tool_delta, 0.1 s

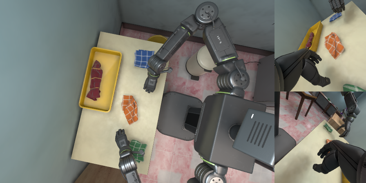R 86 903 105, 2 100 6, -24 6 -97, 27, tips 13 19 105, 17 59 105, 3 59 105, -10 59 102, -23 62 92. L -72 914 -194, 0 100 -1, 43 -1 -90, 56, tips 13 -5 104, 18 -73 105, 3 -73 106, -10 -74 102, -23 -75 92. Base. Camera 995, 0 100 8, 100 0 0

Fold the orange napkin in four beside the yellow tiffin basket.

R498509499499499502501t500499500i500500500m500500500r500500500l500500500 L512480502500500476501t500500500i500500500m500500500r500500500l500499500 B500500500
